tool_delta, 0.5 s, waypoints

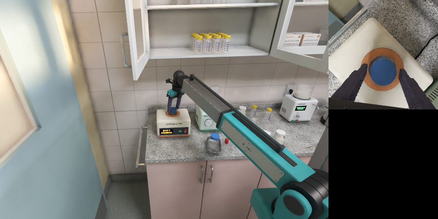R 51 616 1150, -13 98 16, 77 0 64, 72. Camera 804, -1 47 88, 100 2 0

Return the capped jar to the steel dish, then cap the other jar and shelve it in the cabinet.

R501499498502564496500
